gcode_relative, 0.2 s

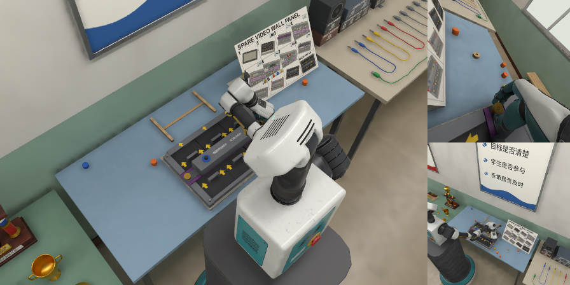R 436 -455 53, 0 0 -100, -73 -68 0, 15, tips 7 32 123, 25 59 125, 6 64 126, -10 42 57, -21 41 51. Base. Camera -202 369 1367, 43 -37 -82, -66 -75 -1

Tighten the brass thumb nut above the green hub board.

G91 G1 X0.0 Y0.0 Z0.0 A0.0 B0.0 C0.0 S0.7
M100 (thumb) -11.8 -20.4 9.3
M100 (index) 2.9 8.2 3.7
M100 (middle) 0.4 11.5 5.8
